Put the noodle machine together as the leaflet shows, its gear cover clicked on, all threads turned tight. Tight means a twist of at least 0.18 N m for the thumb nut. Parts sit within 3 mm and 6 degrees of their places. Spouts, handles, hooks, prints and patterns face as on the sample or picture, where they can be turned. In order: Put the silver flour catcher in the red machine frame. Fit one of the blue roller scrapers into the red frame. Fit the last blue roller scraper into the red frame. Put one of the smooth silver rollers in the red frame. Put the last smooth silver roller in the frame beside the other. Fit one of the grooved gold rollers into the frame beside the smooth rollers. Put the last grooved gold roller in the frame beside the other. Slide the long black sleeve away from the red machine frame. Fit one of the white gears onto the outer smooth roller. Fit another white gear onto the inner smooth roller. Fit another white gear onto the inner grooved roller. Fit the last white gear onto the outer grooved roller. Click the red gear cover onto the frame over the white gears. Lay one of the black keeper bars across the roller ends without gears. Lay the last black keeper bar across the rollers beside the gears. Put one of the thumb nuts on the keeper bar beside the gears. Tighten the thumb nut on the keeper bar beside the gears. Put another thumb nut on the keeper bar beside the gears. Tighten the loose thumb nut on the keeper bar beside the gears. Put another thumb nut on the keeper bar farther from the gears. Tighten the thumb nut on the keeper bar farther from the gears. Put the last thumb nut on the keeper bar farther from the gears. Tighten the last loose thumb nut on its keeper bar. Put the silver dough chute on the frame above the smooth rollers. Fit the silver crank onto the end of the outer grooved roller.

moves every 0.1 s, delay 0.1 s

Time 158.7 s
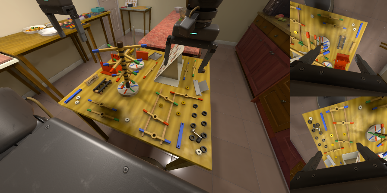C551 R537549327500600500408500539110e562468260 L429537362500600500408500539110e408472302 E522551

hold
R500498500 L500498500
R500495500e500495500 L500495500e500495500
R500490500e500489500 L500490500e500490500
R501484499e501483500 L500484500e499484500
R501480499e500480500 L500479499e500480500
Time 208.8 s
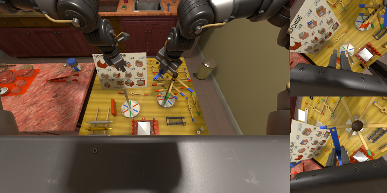C560 R523601346489597523570524433015e586516327 L470590351514595526556515418012e401509319 E500560

R463533465493516501500 L458482527504491495500
R468534462494516500500 L464486522503492496500
R473536460494516500500 L470488520502494496500
R480537458494516500500 L477490516502495497500
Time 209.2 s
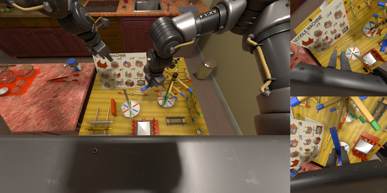C560 R511613334492598517555519419015e572523331 L456584360516593532565514425012e390510313 E500560

R485539456494516500500e464523503 L483492512502496498500
R490539455494516500500e462520499 L491495506
R493539455494516500500e465523498 L496498502
R495541454494517499500
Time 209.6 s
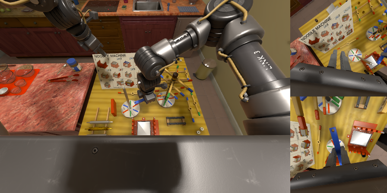C560 R503629315495599510534511407015e553534332 L449581365518592535569513429012e385511310 E500560

R496542456494517499500
R497541461495515499500
R498540467495514499500
R499538475496512498500e488543494
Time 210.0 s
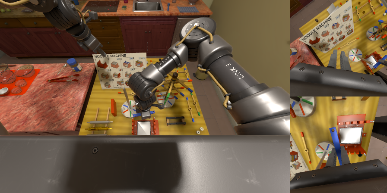C560 R502646299498600504514504401015e544551330 L448581365518592535569513429012e385511310 E500560

R499535483497510498500
R499528491498506499500
R500522497499503500500
R501513500
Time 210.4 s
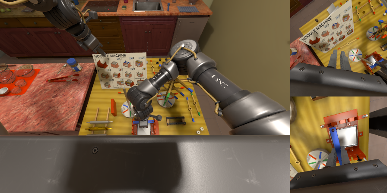C560 R501658293500600500502500400015e542563328 L448581365518592535569514429012e385511310 E500560

R501505500
hold
hold
hold
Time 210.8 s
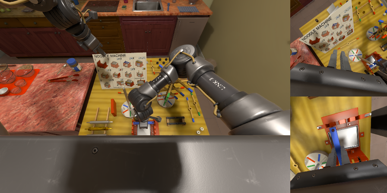C560 R501661293500600500502500400015e542564328 L448581365518592535569514429012e385511310 E500560

R500508500
R501516500
R501523500
R501523500
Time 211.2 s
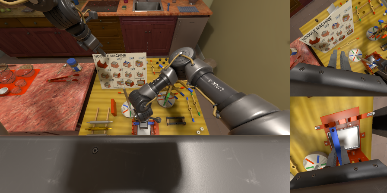C560 R501664293500600500502500400015e543567328 L448581365518592535569514429012e385511310 E500560

R500520500
R500516500e504517496
R500509500e504513497
hold
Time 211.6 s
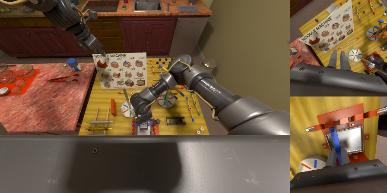C560 R501672293500600500502500400015e544575326 L448581365518592535569514429012e385511310 E500560

hold
hold
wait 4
R500501499
R500503499
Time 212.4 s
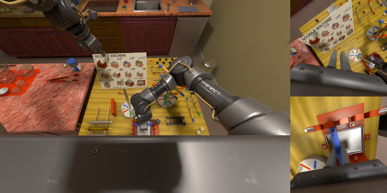C560 R501672293500600500502500400015e544575326 L448581365518592535569514429012e385511310 E500560

R500505499
R500506500
R500506500
R500507500
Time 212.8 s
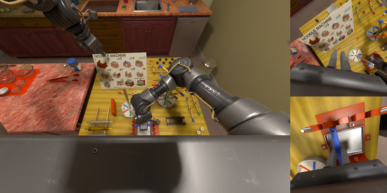C560 R501674293500600500502500400015e544577325 L448581365518592535569514429012e385511310 E500560

R501506500
R501504500
hold
hold
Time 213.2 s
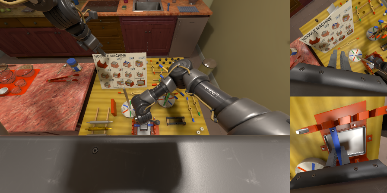C560 R501676293500600500502500400015e545578325 L448581365518592535569514429012e385511310 E500560

R500501500500500500511
hold
hold
hold
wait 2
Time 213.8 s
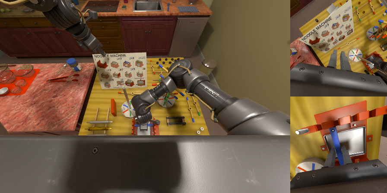C560 R501676293500600500502500400026e545578325 L448581365518592535569514429012e385511310 E500560

R500498500
R500488499
R500476499
R500468500
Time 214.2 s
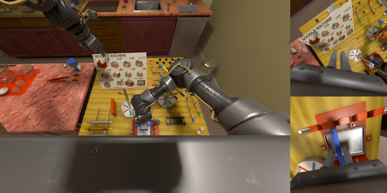C560 R501674293500600500502500400026e545577325 L448581365518592535569514429012e385511310 E500560

R499465500
R500469500e495472506
R500476500e496478504
R500485500
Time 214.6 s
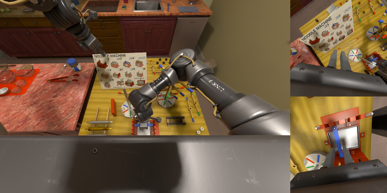C560 R501661293500600500502500400026e544568328 L448581365518592535569514429012e385511310 E500560

hold
hold
hold
hold
hold
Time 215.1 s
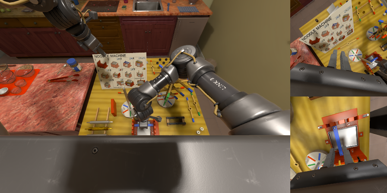C560 R501659293500600500502500400026e543565328 L448581365518592535569514429012e385511310 E500560

R501501500
hold
hold
hold
B496500500
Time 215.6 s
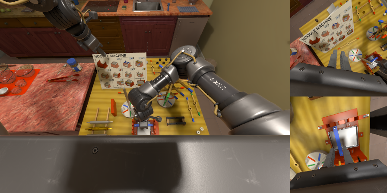C560 R501659293500600500502500400026e543565328 L448581365518592535569514429012e385511310 E500560

B484500500
B469500500
R500498496 B459500500
B459500500
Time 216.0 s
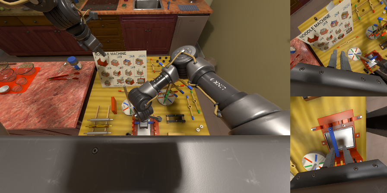C560 R501659292500600499502499400026e544565326 L448582365518592534569513429012e385511307 E500560

B470500500
hold
hold
hold
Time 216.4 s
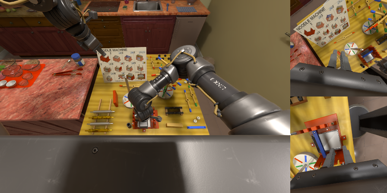C560 R501659294500600501502501400026e543565331 L448580366518592536569514429012e384511312 E500560

hold
hold
hold
hold
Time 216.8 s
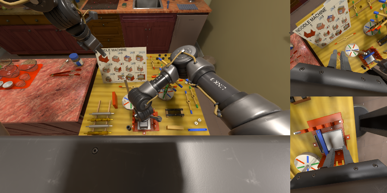C560 R501659293500600500502500400026e544565328 L448581365518592535569513429012e385511310 E500560

hold
hold
hold
hold
